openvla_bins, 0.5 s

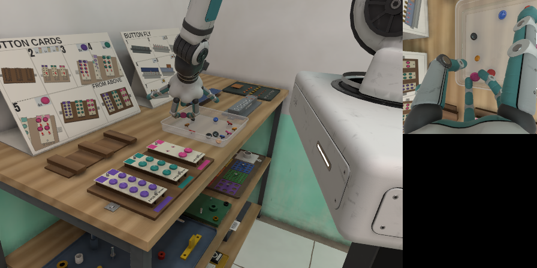R -57 -80 941, -13 53 84, 5 84 -53, 34, tips 0 -23 146, 107 -35 134, 17 19 147, -17 19 147, -108 -35 134. Base. Camera 393, 8 -91 -41

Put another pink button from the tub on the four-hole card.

117 158 59 98 148 136 30 128 128 128 128 128 128 128 128 128 128 128 128 128 128 128 128 128 128
